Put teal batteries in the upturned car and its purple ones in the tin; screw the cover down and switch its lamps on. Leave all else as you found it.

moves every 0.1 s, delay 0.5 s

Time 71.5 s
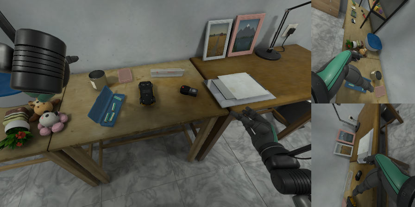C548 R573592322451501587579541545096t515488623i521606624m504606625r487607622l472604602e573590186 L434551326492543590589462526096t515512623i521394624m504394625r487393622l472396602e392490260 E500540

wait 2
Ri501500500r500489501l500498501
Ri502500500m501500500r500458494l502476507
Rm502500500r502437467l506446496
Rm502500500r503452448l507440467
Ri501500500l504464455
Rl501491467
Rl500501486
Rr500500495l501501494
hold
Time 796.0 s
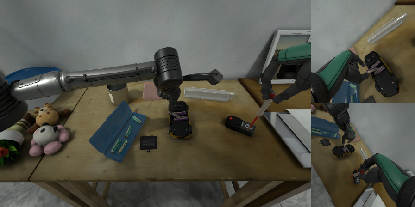C542 R563547308501600501455499590003t515538625i524555625m506556625r490543556l478542551e624534228 L512581337499600500488500401011t515472624i515435625m506456574r490460566l479461560e425534294 E505525

hold
hold
L500503499
L500507499
L499509500
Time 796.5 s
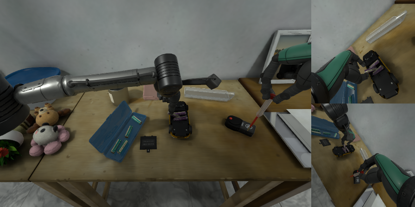C542 R563547308501600501455499590003t515538625i524555625m506556625r490543556l478542551e624534228 L512584338500600500488500401011t515472624i515435625m506456574r490460566l479461560e425536294 E505525

L499508500
L499508500
L500507499
hold
hold
hold
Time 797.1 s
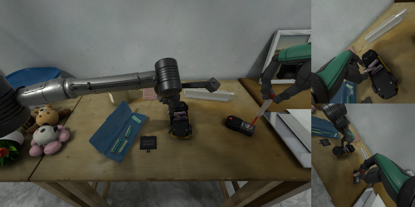C542 R563547308501600501455499590003t515538625i524555625m506556625r490543556l478542551e624534228 L512587337500600500488500401011t515472624i515435625m506456574r490460566l479461560e425537294 E505525

Lt500495500i500505500
hold
Lt500495500i500505500
Lt500496500i501505500
Lt500496500i501506500
L500500500t500498499i500504499
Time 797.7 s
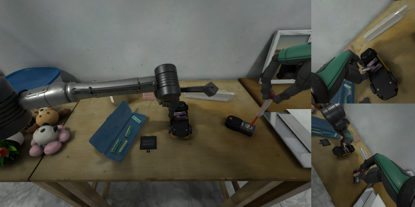C542 R563547308501600501455499590003t515538625i524555625m506556625r490543556l478542551e624534228 L512589337500600500488500401011t515472624i515435625m506456574r490460566l479461560e425538293 E505525

Lt500493498i501508497m500500497r500500498l500499498
Lt500492497r500500497l501500497
Lt501489497i502509497m500500497r500500497l501499497
Rt503511496m500497499 Lt501490497m500500497r500500497l501499498
Li501509497m500500497r500500497l500500498
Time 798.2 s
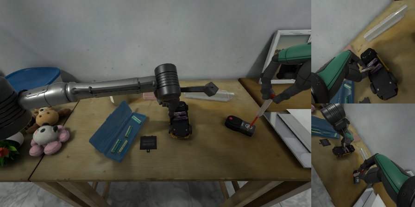C542 R563547308501600501455499590003t515538625i524555625m506556625r490543556l478542551e624534228 L512589337500600500488500401003t515467625i516441626m506456574r490460566l479461560e425538293 E505525

Lm500500497r500500497l500500498
hold
Rt502509497i498493497 Lm500500497r500500497l500499498
Rt502507498i498494498m500497499
Lm500500497r500499498l500499498
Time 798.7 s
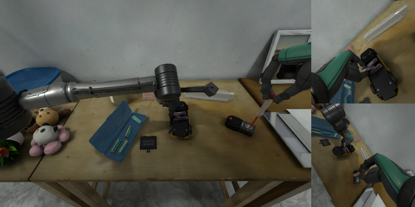C542 R563547308501600501455499590003t515538625i524555625m506556625r490543556l478542551e624534228 L512589337500600500488500401002t515466624i516442626m506456570r490460563l479460556e425538293 E505525

Rm500498499
Lm500500497r499499499l500499498
hold
Lm500499499r500499499
hold
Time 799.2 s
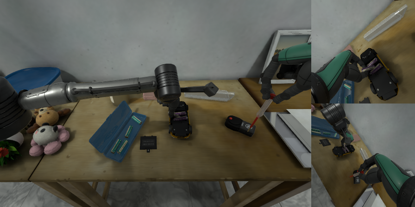C542 R563547308501600501455499590003t515538624i524555625m506557625r490543556l478542551e624534228 L512589337500600500488500401002t515466624i516442626m506456566r490460558l479459553e425538293 E505525

hold
L498496500r499498499
L497492500e498493500
L496488500
L497486499
L496482499
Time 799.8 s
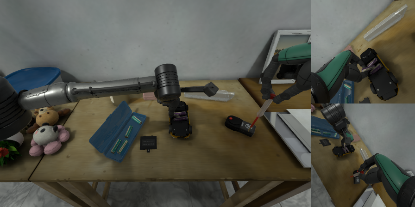C542 R563547308501600501455499590003t515538625i524556626m506557625r490543556l478542551e624534228 L512589337500600500488500401002t515466624i516442626m506455563r490459557l478458551e425538293 E505525

L496479500
L496477500
L497478500
L498485500
Rt501508498
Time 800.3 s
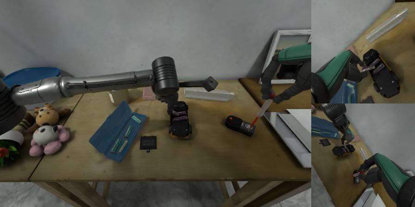C542 R563547308501600501455499590003t515538625i524556626m506557625r490543556l478542551e624534228 L511585337500600500488500401002t515466624i516442626m506455563r490457556l478458551e423536293 E505525

hold
hold
L486491508501498504500
L471483517501496508500e493485497
L462479522501495510500
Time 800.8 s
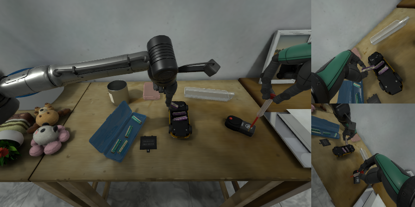C542 R563547308501600501455499590003t515538625i524556625m506557625r490543556l478542551e624534228 L509576338500600500488500401002t515466624i516442626m506455563r490457556l478458551e422532293 E505525

L461482522500495510500
L462486523500495510500
L462489524500495509500
L462495524500495508500
L463499523500495507500e493495497
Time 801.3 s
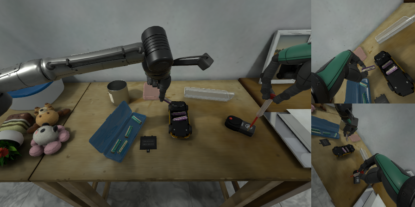C542 R563547308501600501455499590003t515538625i524556625m506557625r490543556l478542551e624534228 L502572342493600501491500400002t515466624i516442626m506455563r490457556l478458551e421530293 E505525

L463501524500495507500e492496496
L463500524500496507500e494497497
L463501524500496506500e495501498
L463501524500496506500e497500499
L463503524500496506500e499500500
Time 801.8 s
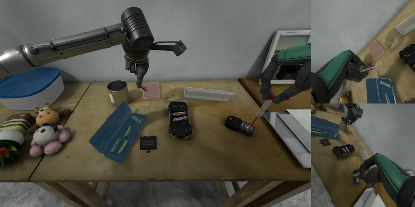C542 R563547309501600501455499590003t515538625i524556625m506557625r490543556l478542551e624534228 L482566354478598499500499400002t515466624i516442626m506455563r490457556l478458551e416526291 E505525

L466501523500496506500
L478500515501497504500
L491500505
hold
hold
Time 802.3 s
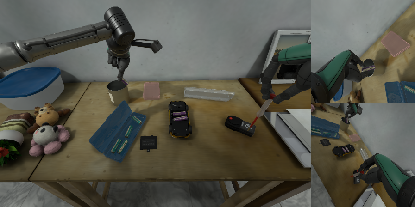C542 R563547308501600501456499590003t515538625i524556625m506557625r490543556l478542551e624534228 L463567367467594497508499400002t515466624i516442626m506455563r490457556l478458551e414524290 E505525

hold
L501509500
L501519501
L501525501
L501523501
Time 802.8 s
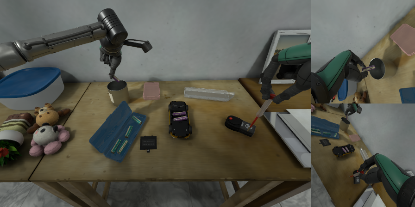C542 R563547308501600501455499590003t515538625i524556625m506557625r490543556l478542551e624534228 L456567372463593496511500401002t515466624i516442626m506455563r490457556l478458551e414525290 E505525

L501521500
L501518500
L500515500
L500512499e501501501
L500507499
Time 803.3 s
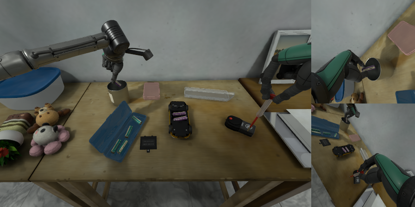C542 R563547308501600501455499590003t515538625i524556625m506557625r490543556l478542551e624534228 L456575372463593496511500401002t515466624i516442626m506455563r490457556l478458551e414527290 E505525

hold
hold
hold
Lt501495499i501505499
Lt501500500i500501500
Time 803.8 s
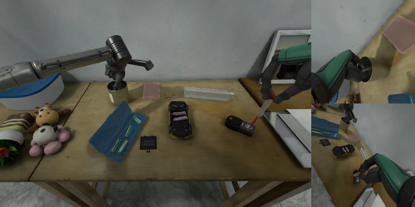C542 R563547308501600501455499590003t515538625i524556625m506557625r490543556l478542551e624534228 L456583372463593496511500401002t515466624i516442626m506455563r490457556l478458551e414531290 E505525

Lt500501500i500499500
Lt500502500i500499500
Lt500502500i500498500
Lt500502500i500497500
Lt500502500i499496500m500500501r500501501l500500501
Lm500501505r500502504l500502504
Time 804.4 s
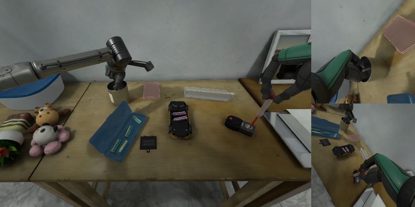C542 R563547308501600501455499590003t515538625i524556625m506557625r490543556l478542551e624534228 L456583372463593496511500401004t516467624i516441626m506455563r490457556l478458551e414531290 E505525

Lm500502507r500501503l500501503
Li500500499m500500505r500501506l500501504
Lm500499504l500500503
Lm500500502r500500504l500500503
Lm500500502r500500502
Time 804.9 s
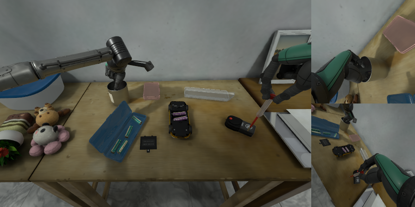C542 R563547308501600501455499590003t515538625i524556625m506557625r490543556l478542551e624534228 L456583372463593496511500401009t515470624i515437626m506455564r490458557l478458551e414530290 E505525

Lm500500502r500500502l501500501
Lm500500502l501500501
hold
Lm500500501r500501501l500501501
hold
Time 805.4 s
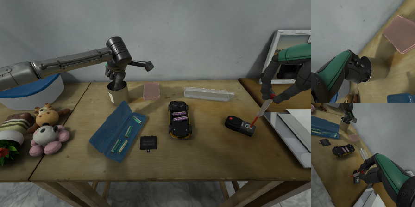C542 R563547308501600501455499590003t515538625i524556625m506557625r490543556l478542551e624534228 L456583372463593496511500401009t515470624i515436625m506456571r490459564l478459557e414530290 E505525

Lm500500501
L500497500l501500501
L500487500
L500476500l501500501
L500469500
L500470499
L500481500
L500493500
L500499500
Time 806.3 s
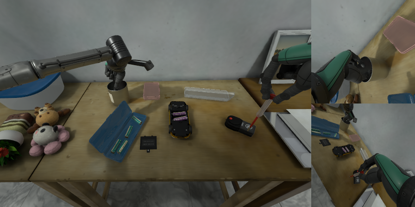C542 R563547308501600501455499590003t515538625i524556625m506557625r490543556l478542551e624534228 L456582372463593496511500401009t515470624i515436625m506456574r490460566l479460559e414530290 E505525

hold
hold
L518499488500502497500t500501500i500499500
L536500476500503494500e501499500
L547500469500504492500e501499500
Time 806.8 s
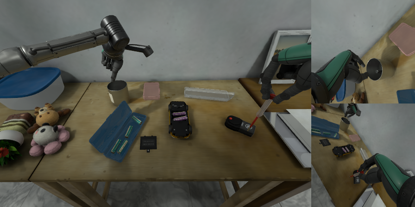C542 R563547308501600501455499590003t515538625i524556625m506557625r490543556l478542551e624534228 L456571372463593496511500401009t515470624i515436625m506456574r490460566l479461560e414526290 E505525

L547499469500504491500e504500502
L547500469500504491500e506502503
L546500470500504491500e509502504
L546502471500503492500e513503505
L545505472500503492500e516505506
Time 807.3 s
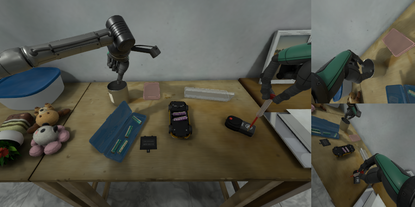C542 R563547308501600501455499590003t515538625i524556625m506557625r490543556l478542551e624534228 L465571366468595497508500400010t515471624i515435625m506456574r490460566l479461560e415526290 E505525

L543508475500502493500e517506506
L539511479500502494500e518507506
L537513482500502495500e519508506
L537515482500502495500e521509505
Rt500508497i499494498 L538516482500501495500e522510505
